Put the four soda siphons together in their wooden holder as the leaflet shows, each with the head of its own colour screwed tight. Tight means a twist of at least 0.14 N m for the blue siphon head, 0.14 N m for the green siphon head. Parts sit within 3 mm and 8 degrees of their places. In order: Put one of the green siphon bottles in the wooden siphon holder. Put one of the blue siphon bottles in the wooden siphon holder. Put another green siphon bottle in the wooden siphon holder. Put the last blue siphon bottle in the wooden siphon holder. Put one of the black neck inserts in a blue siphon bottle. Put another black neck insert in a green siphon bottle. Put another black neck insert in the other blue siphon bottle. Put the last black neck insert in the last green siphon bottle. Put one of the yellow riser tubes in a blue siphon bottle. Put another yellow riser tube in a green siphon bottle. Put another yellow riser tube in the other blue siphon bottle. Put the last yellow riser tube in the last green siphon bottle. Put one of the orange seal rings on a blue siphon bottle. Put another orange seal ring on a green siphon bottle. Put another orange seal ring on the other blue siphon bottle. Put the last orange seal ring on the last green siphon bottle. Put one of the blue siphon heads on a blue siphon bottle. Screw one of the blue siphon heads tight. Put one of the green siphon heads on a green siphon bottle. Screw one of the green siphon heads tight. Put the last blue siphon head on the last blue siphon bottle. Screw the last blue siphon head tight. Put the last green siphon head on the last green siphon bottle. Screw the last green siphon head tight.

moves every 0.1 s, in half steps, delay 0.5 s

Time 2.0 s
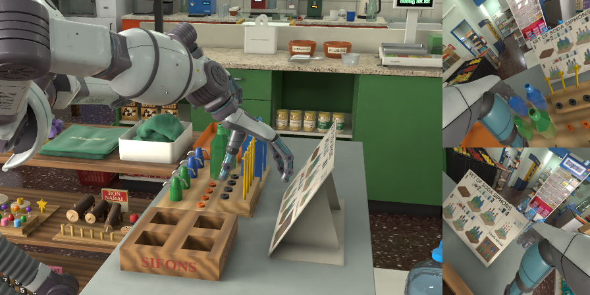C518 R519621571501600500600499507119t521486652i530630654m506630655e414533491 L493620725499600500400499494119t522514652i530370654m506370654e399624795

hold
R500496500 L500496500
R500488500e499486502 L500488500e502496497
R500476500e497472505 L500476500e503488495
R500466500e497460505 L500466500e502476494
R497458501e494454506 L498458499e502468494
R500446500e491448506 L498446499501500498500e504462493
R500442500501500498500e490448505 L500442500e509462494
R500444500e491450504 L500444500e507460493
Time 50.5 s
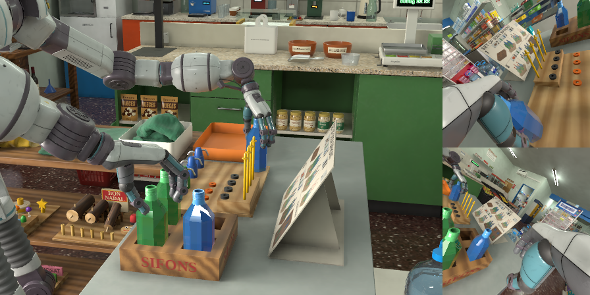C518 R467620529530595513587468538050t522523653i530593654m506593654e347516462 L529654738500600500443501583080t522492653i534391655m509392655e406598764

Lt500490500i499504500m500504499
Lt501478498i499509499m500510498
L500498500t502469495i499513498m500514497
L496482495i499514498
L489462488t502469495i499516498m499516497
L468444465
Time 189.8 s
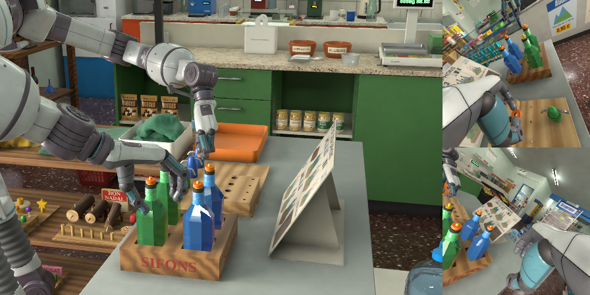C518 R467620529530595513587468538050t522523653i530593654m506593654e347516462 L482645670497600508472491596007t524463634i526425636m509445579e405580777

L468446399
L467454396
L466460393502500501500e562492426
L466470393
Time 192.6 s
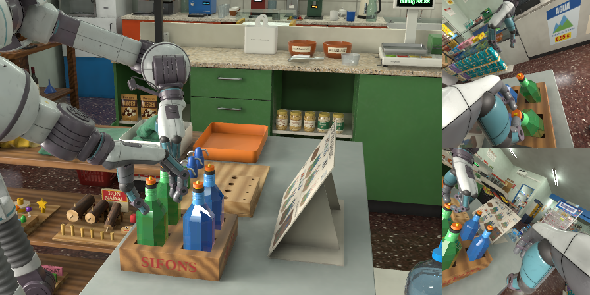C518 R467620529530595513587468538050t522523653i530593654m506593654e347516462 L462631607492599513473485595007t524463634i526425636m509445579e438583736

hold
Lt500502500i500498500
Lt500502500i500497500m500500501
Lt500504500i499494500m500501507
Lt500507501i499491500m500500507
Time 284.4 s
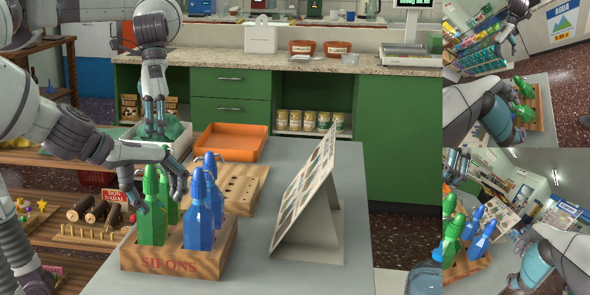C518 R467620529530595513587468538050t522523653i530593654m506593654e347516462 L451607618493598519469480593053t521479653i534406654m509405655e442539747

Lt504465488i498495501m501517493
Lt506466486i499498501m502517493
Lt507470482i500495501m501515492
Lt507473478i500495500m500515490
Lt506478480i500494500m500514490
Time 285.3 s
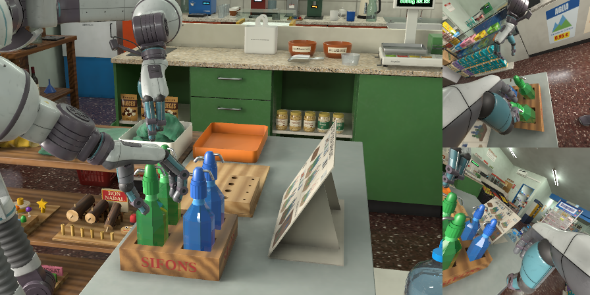C518 R467620529530595513587468538050t522523653i530593654m506593654e347516462 L451607618493598519469480593000t527430638i529390656m507434646e442539747

Lt501494491i501493498m500509487
L500504500t501495492i500496499m500508487
L499520502m500505489
L498538503503500499500m500502492
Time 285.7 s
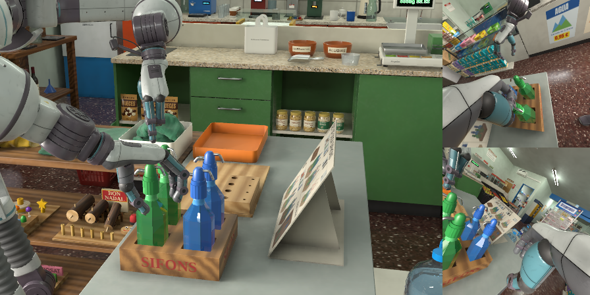C518 R467620529530595513587468538050t522523653i530593654m506593654e347516462 L451607618493598519469480593000t534405617i529381656m507452631e442539747

L497556505t501496494m500500494
L495560508m500499494e496528507
L491546530m500498495e483520527
L489522550m500498495e469508549
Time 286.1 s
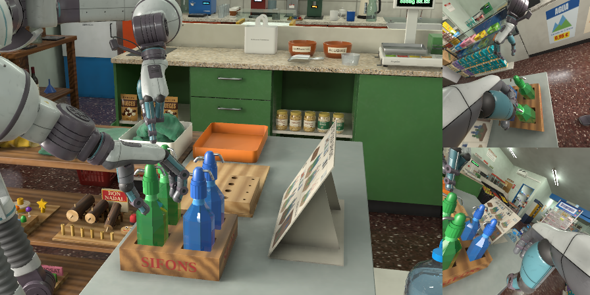C518 R467620529530595513587468538050t522523653i530593654m506593654e347516462 L451607618493598519469480593000t535403617i530371654m507464614e442539747

L505508563m500498495e462500556
L528502561m500498495e465496551
L551500542i500502501m500498495e479494529
L564502519i500504502m500497496e496496507
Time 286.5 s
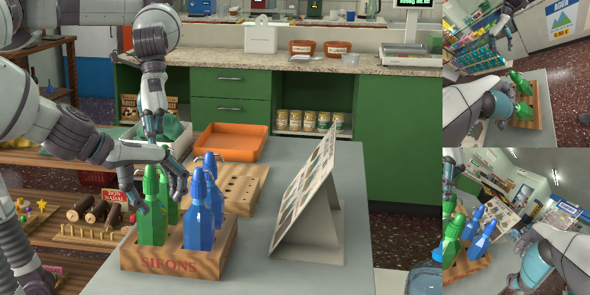C518 R467620529530595513587468538050t522523653i530593654m506593654e347516462 L450617619493598520469478593000t536401614i530369653m507466604e442545747

L567500488i499508503m500497496e516496479
L559502464i499509503m500497496e530500460
L536500444i498508502m500497495e537502445
L512500434i498508502m500497495e537504443
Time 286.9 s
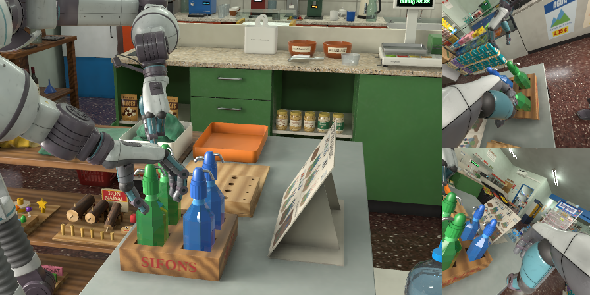C518 R467620529530595513587468538050t522523653i530593654m506593654e346516462 L451620631493598520469479593000t536401614i530368653m507463597e435545757

L482500436i499502501m500497496e531504448
L458502447i501498500m500497496e522504462
L440502471i501496499m500496496e510504485
L434502496t501496494m500496497e497502505
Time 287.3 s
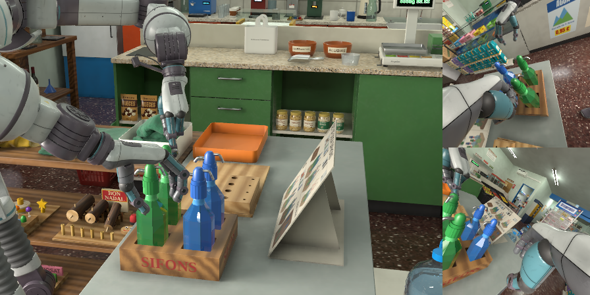C518 R467620529530595512587468538050t522523653i530593654m506593654e347516462 L464620630492598520470479593000t536402615i530372654m507459591e437545754

L434504525i501501500m500497497e483504530
L450502549t501496494i502504501e472500548
L475502565i503506502e463498562
L502502568i502506503e460494562
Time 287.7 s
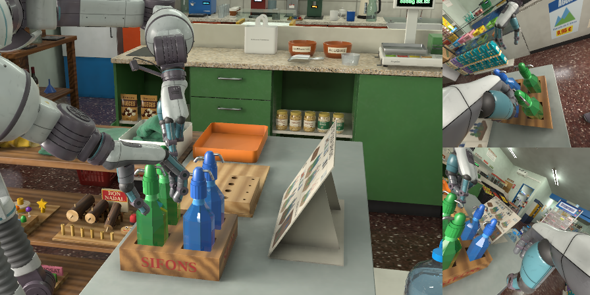C518 R467620529530595512587468538050t522523653i530593654m506593654e347516462 L462620617492598520469478593000t536402615i529372654m507455585e444546743

L532502558i501505502e467494548
L553500543t500495493i499502500e479494529
L566500516i499500500e499496502
L567500488i497500500e517496477
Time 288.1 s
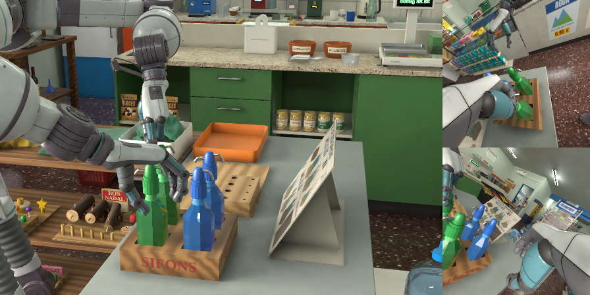C518 R467620529530595513587468538050t522523653i530593654m506593654e347516462 L450621621493598520469479593000t536402615i529369653m507450580e441546748

L554500461i497500500e532500457
L537502443i497501500e537502445
L509502434i498503501e537504443
L482498436i500504501e531502448
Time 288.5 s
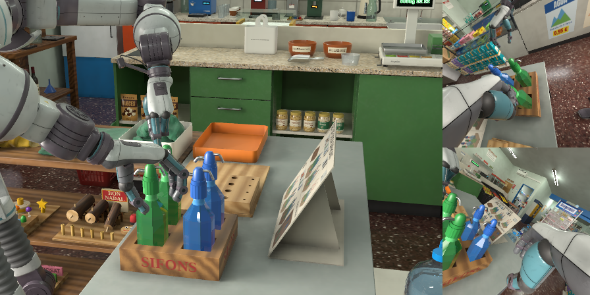C518 R467620530530595513587468538050t522523653i530593654m506593654e347516462 L454621632493598520469479593000t537403615i531370654m507450580e434545758

L456502450i502503501e520504465
L438502470i504502501e508504484
L433500500i505501501e494502510
L438502527i505504502e482502531
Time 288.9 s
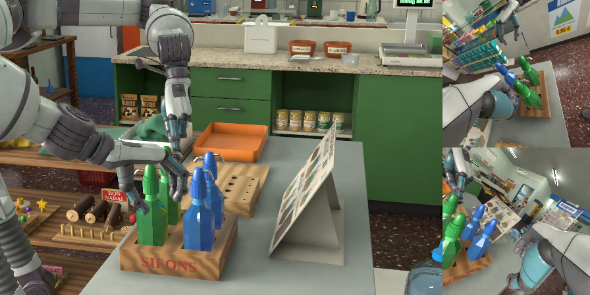C518 R467621529529595512587468538050t522523653i530593654m506593654e347516462 L465621626492598520470478593000t536402614i528369653m507450580e440545750

L456502550e472500551
L478502564i500503501e463498562
L507502566i498501500e462496559
L532500558i497501500e467494548
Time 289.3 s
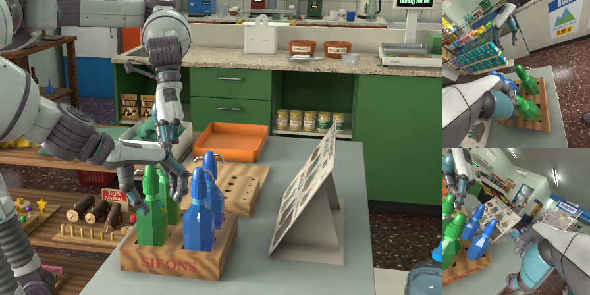C518 R467620529530595513587468538050t522523653i530593654m506593654e347516462 L458621616493598520469478593000t536401614i529370653m507450580e444545742

L553502539i497503501e482494524
L567500514i496508503e499494502
L565502484e519498474
L555502459e531500456
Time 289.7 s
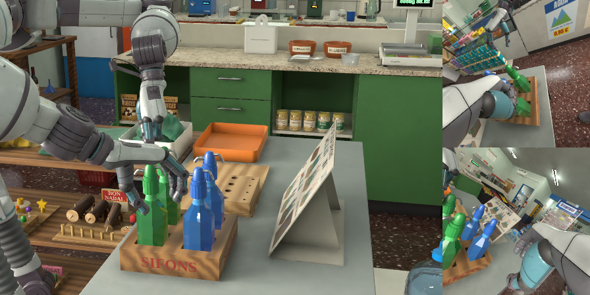C518 R467620529530595513587468538050t522523653i530593654m506593654e347516462 L449621625493598520469479593000t537401614i533370653m507450580e439546752

L532500442i500508503e537502445
L512498437i502507502e534502446
L499502457i503503501e523504465
L499498483i503500500
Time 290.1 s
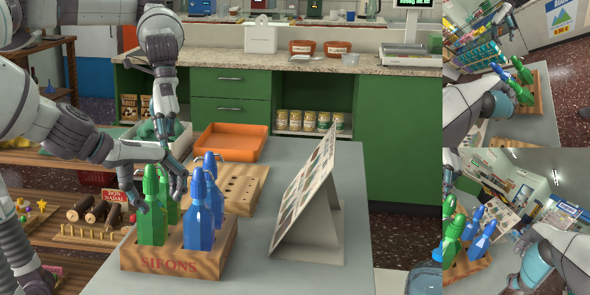C518 R467620530530595512587468538050t522523653i530593654m506593654e347516462 L458621633493598520469479593000t536401613i529370653m507450580e435545757

Li501498499
hold
Li500498500
L498500499i500498499
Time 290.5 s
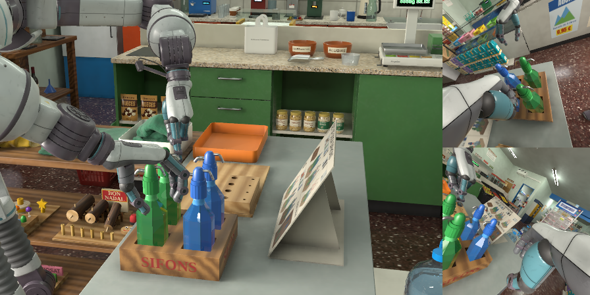C518 R467621529529595512587468538050t522523653i530593654m506593654e347516462 L466622623492598520469478593000t536403615i528373654m507450580e442545747

hold
Li501500500
L498500499i501507503
Li501508503
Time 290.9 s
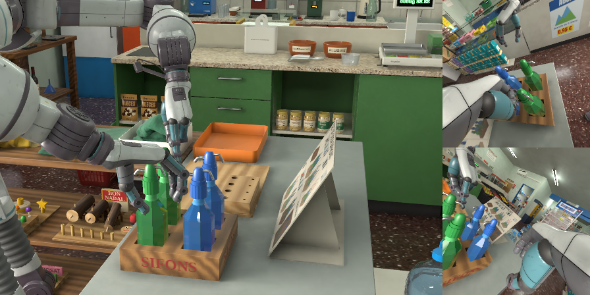C518 R467620529530595512587468538050t522523653i530593654m506593654e347516462 L466622621493598520469478593000t536403615i530371654m507450580e443545745

Li502508503
Li502508503
L488502490i502509503
L466502468i501509503
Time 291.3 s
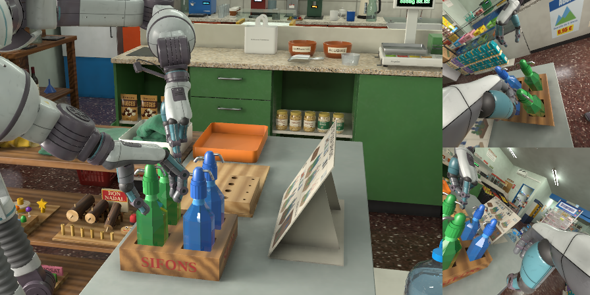C518 R467620529530595513587468538050t522523653i530593654m506593654e347516462 L465622621493598520469479593000t537400612i529369653m507450580e443545745

L443502466i500502501
L434502484i499500500
L438502508i499500500e492498516
L451500528i500501500
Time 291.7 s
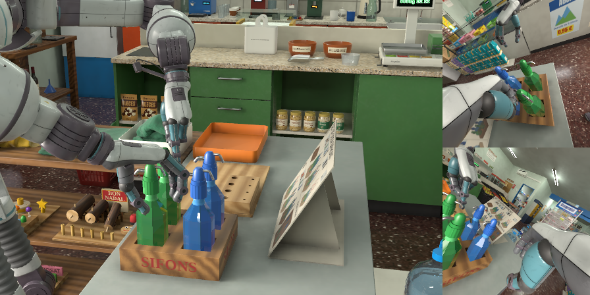C518 R467620529530595513587468538050t522523653i530593654m506593654e347516462 L465622620493598520469479593000t537402614i530371654m507450580e443545745

L468500534i501502501
L484502532
L492502523i501504502
L498502518i501509503
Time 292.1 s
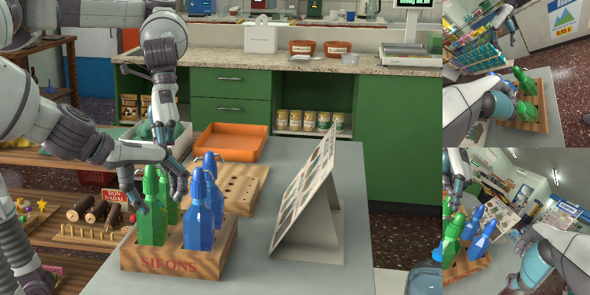C518 R467620529530595513587468538050t522523653i530593654m506593654e347516462 L456622616493598520469479593000t537402614i530370653m507450580e444546742

L500502512i500515505
L499502509i500512504
L499500509i500510503
hold
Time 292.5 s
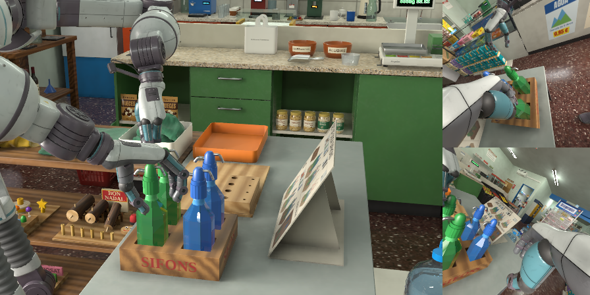C518 R467620529530595513587468538050t522523653i530593654m506593654e347516462 L448622621493598520469479593000t537401613i530366652m507450580e441546748

Li499508503
hold
L500500504500500500500i499508503
L501502498i499510504
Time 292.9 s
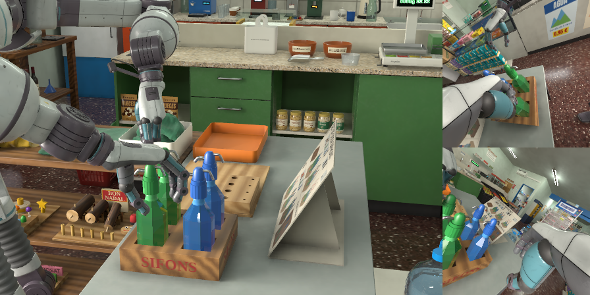C518 R467620529530595513587468538050t522523653i530593654m506593654e347516462 L448622623493598520469479593000t537401612i530366652m507450580e440546750

L502500485
L504488479
L504468483i500508503
L503450492i500503501e506466494
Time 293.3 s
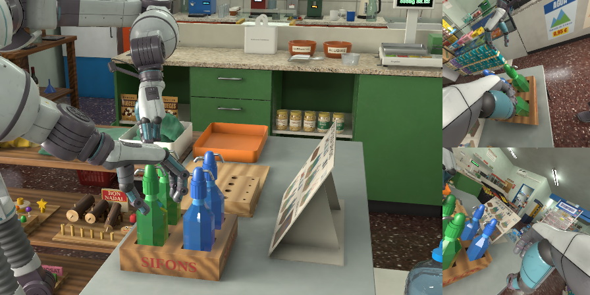C518 R467620529530595513587468538050t522523653i530593654m506593654e347516462 L448622624493598520469479593000t537400612i530365652m507450580e439546751

L499444497i500501500e503460499
L500452500
L500466500
L500480500i501502501
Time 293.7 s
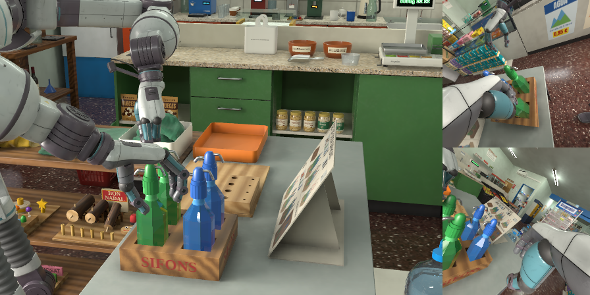C518 R467620530530595512587468538050t522523653i530593654m506593654e347516462 L448621621493598520469479593000t537401613i529370653m507450580e441546748

hold
hold
Li500502501
hold
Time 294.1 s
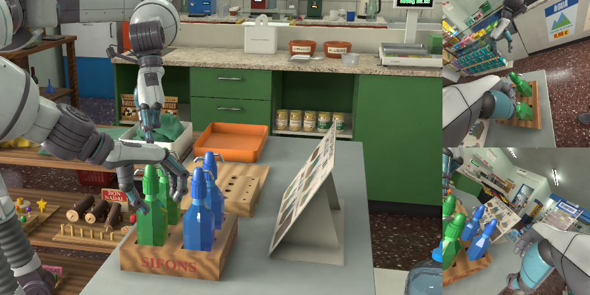C518 R467620529530595513587468538050t522523653i530593654m506593654e347516462 L448611620493598520469479593000t536402614i529369653m507450580e442539748

hold
hold
L502500501
hold
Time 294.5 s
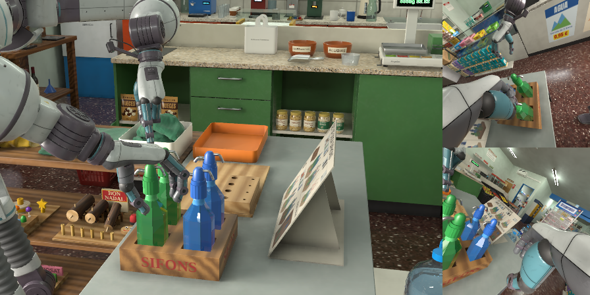C518 R467620529530595513587468538050t522523653i530593654m506593654e347516462 L448608620493598520469479593000t536402613i530367652m507450580e442538748

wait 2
L512494515498498499500t493540531i503530503m500493544
L526486531496498500500t488575540i502526502m502454572
L544476554492496497500t487573532i503514499m501449560
L559470571489496495500t492549511i502500499m502458525
L569472582487494494500t496526501m501477506e438496579
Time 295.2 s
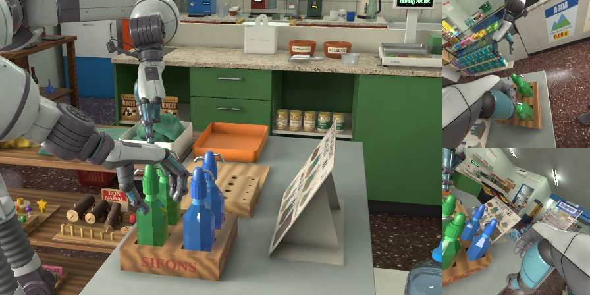C518 R467620529530595513587468538050t522523653i530593654m506593654e347516462 L448608620493598520469479593000t536402613i530367652m507450580e442538748

L570478583486494496500t498515500
L570486580488494497500
L566494575490494496500
L553510562490496496500
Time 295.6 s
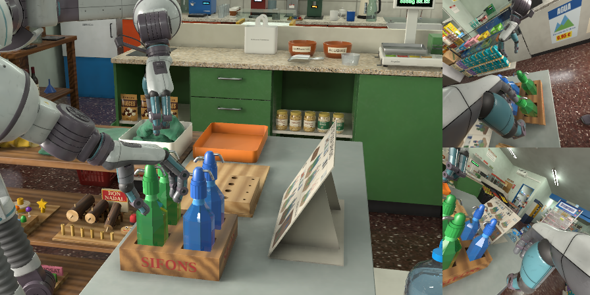C518 R467620529530595513587468538050t522523653i530593654m506593654e347516462 L455605628494599516467483593052t524472653i533392655m508408651e437538755

L537526545490496496500
L522532526
L508526510498498496500e490508508
L502514501
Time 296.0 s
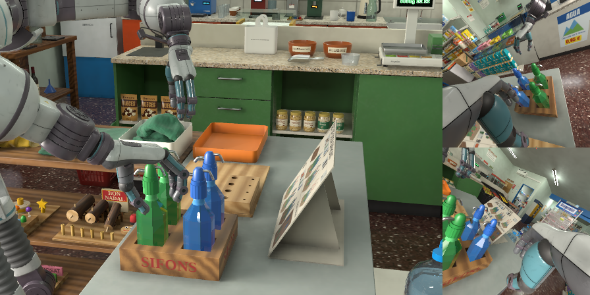C518 R467620529530595513587468538050t522523653i530593654m506593654e347516462 L470601644496600506463493593079t522492653i534392655m509392655e424538770

hold
hold
L500502500
hold
